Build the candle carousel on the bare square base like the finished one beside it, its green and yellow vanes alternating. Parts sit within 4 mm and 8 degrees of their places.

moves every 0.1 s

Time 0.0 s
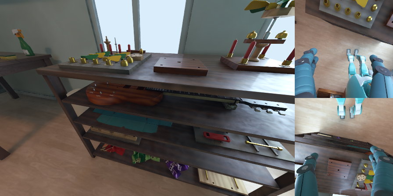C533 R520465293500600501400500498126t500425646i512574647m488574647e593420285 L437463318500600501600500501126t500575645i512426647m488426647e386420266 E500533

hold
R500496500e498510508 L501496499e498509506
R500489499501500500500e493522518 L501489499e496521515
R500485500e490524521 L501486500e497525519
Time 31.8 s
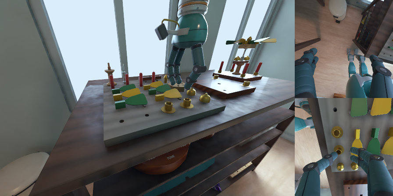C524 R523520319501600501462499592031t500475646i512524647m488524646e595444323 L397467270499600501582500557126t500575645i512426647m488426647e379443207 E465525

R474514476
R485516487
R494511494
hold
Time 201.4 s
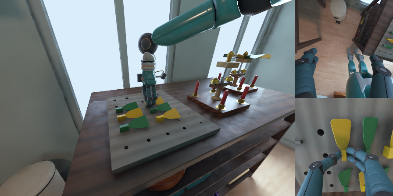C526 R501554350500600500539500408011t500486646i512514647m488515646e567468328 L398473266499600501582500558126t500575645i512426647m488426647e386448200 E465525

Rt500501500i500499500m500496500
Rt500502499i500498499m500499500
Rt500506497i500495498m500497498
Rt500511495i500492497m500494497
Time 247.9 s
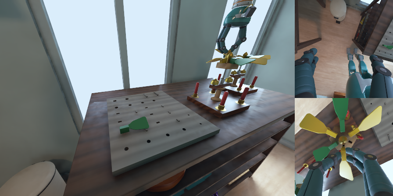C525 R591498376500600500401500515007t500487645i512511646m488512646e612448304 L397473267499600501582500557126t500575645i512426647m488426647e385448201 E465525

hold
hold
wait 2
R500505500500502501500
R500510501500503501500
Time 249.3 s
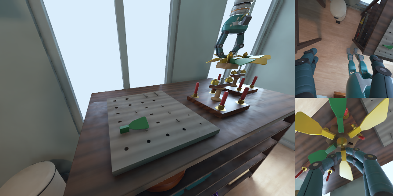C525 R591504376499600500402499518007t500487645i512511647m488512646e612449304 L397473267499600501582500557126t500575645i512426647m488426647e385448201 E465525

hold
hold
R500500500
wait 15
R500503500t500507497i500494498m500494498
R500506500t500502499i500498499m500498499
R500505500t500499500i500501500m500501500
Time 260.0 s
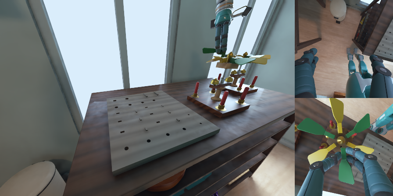C526 R583498373507596474436484425007t500487646i512511646m488512647e597449315 L398474265499600501582500558126t500575645i512426647m488426647e386449200 E465525

hold
hold
hold
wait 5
R499505500503500497500
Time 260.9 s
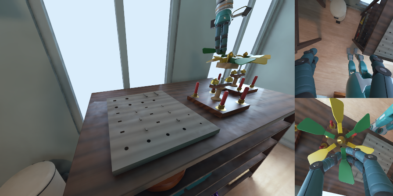C526 R583499373507596474436484425007t500487646i512511646m488512647e597449315 L398474265499600501582500558126t500575645i512426647m488426647e386449200 E465525

R499509500505499494500
R500509500
R500506500501500498500
R500505500
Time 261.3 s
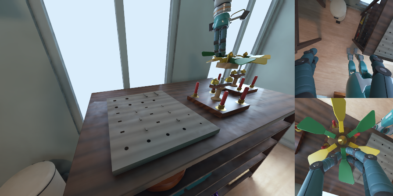C526 R583502373513597478436491424007t500487646i512511646m488512647e599449314 L398474266499600501582500558126t500575645i512426647m488426647e386449200 E465525

R500505500
R500505500
R500504500
R500503500
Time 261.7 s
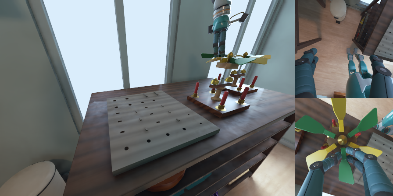C526 R583504373513597479436492424007t500487646i512511646m488512647e599450314 L398474265499600501582500558126t500575645i512426647m488426647e386449200 E465525

hold
hold
hold
R500503500t500506498i500496499m500496499
R500505500t500501500i500499500m500499500
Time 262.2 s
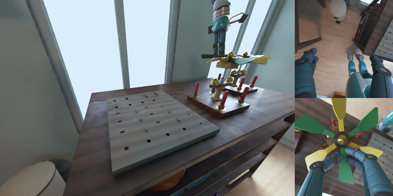C526 R583505373513597479436492424007t500487646i512511647m488512647e599450314 L398474265499600501582500558126t500575645i512426647m488426647e386449200 E465525

R500505500t500498500i500502500m500502500
R500503500t500497500i500503500m500503500
R500502500t500497499i500503499m500503499
hold
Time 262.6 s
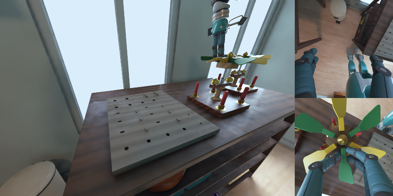C526 R583506373513597479436492424013t500484646i512514647m488514647e599451314 L398474265499600501582500558126t500575645i512426647m488426647e386449200 E465525

Ri500502500m500502500
hold
R500499500
R500497500
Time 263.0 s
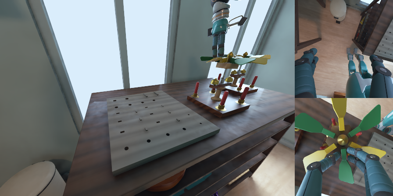C526 R583506373513597478436492424016t500483645i512516647m488516647e599451314 L398474265499600501582500558126t500575645i512426647m488426647e386449200 E465525

R500493500
R500489500
R500487500
R500491499
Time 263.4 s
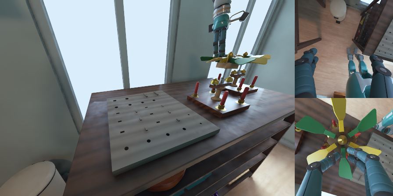C526 R583502373513597479436492424016t500483645i512516647m488516647e599450314 L398474265499600501582500558126t500575645i512426647m488426647e386449200 E465525

hold
hold
hold
R500488501t500491500i500509500m500508500
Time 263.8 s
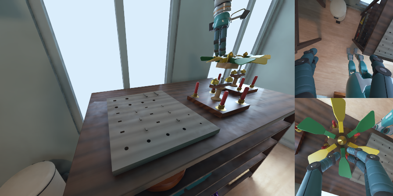C526 R583501373513597478436492424016t500483645i512516647m488516647e599449314 L398474265499600501582500558126t500575645i512426647m488426647e386449200 E465525

R499474500t500488500i500512500m500512500
R496463498
R492458497e490483499
R490461496e488477499
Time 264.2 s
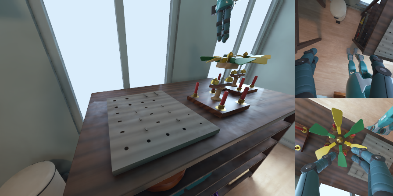C526 R581485372512597479436492424039t500471645i512527647m488527647e596445314 L398474265499600501582500558126t500575645i512426647m488426647e386449200 E465525

R489469496e488476498
R493481497e492482497
R497492499
R500499500
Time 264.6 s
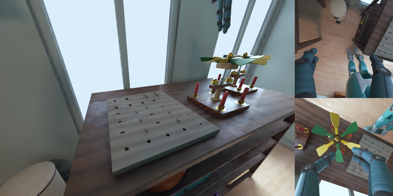C525 R578477372513597479435492424040t500471645i512528647m488528647e591437315 L397473267499600501582500557126t500575645i512426647m488426647e385448201 E465525

hold
hold
hold
hold
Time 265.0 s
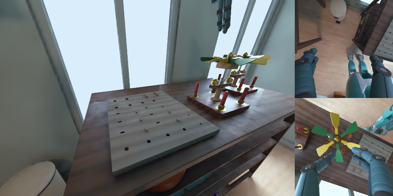C525 R578477372513597479435492424040t500471645i512528647m488528647e591437315 L397473267499600501582500557126t500575645i512426647m488426647e385448201 E465525

hold
hold
hold
hold
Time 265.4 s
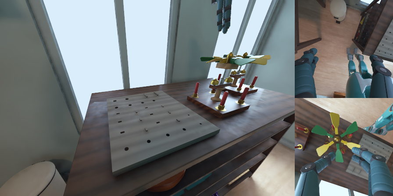C525 R578477372513597479435492424040t500471645i512528647m488528647e591437315 L397473267499600501582500557126t500575645i512426647m488426647e385448201 E465525

done
